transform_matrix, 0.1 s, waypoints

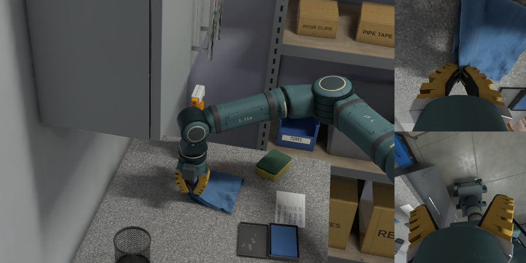R 459 75 248, 0 0 -100, 0 -100 0, 87. L 208 707 41, 1 -3 -100, 13 -99 3, 3. Camera -905 384 1058, 78 22 -59, 31 -95 5
right matrix: 1.000 0.000 0.000 0.459 0.000 -1.000 0.000 0.075 0.000 0.000 -1.000 0.248; gripper: 0.087
left matrix: 0.992 0.125 0.005 0.208 0.125 -0.992 -0.033 0.707 0.001 0.033 -0.999 0.041; gripper: 0.003

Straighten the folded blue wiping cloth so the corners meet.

left matrix: 0.992 0.125 0.004 0.209 0.125 -0.992 -0.036 0.707 0.000 0.036 -0.999 0.045; gripper: 0.005
